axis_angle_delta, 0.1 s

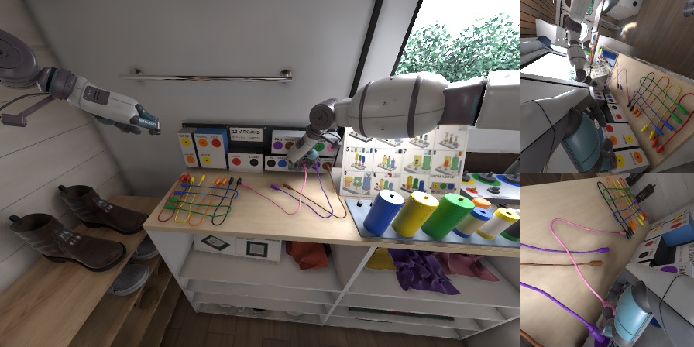R 871 -189 49, 33 -39 -86, 8 92 -39, 0, tips 26 44 133, 27 72 135, 9 56 79. L 755 336 255, 65 -6 -76, 8 100 0, 14, tips 24 -34 133, 26 -83 135, 9 -54 93. Base. Head 0 35. Camera 262 0 454, 81 0 -58, 0 -100 0

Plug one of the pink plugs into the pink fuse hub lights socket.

right position: 0.7 -0.1 0.0; rotation: 0.33 -0.74 -0.59 0.1; gripper: 0.0; thumb: 0.3 2.7 -1.6; index: 0.5 -2.7 -1.9; middle: 0.0 0.0 0.0
left position: 0.1 0.0 -0.1; gripper: 1.4; thumb: 0.0 0.0 0.0; index: 0.0 0.0 0.0; middle: 0.0 0.0 0.0
base: 0.0 0.0 0.0
